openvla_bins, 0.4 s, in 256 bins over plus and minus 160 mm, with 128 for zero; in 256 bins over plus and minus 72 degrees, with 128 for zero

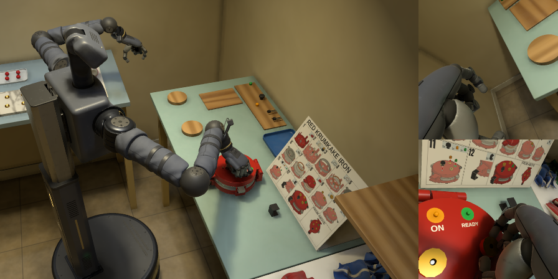R 112 137 1699, -4 75 66, 89 33 -33, 17, tips 17 24 107, 17 69 108, 7 44 74, -10 40 65, -21 39 59. L -364 -395 2117, -4 75 66, -91 25 -34, 42, tips 15 -7 118, 15 -86 120, 7 -43 74, -10 -40 66, -21 -39 59. Base. Camera 1295, 4 -75 -66

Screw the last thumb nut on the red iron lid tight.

129 127 129 131 69 77 45 128 128 128 128 128 128 128 128 128 128 128 128 128 128 128 128 128 128 128 128 128 112 128 128 128 128 128 128 128 128 128 128 128 128 128 128 128 128 128 128
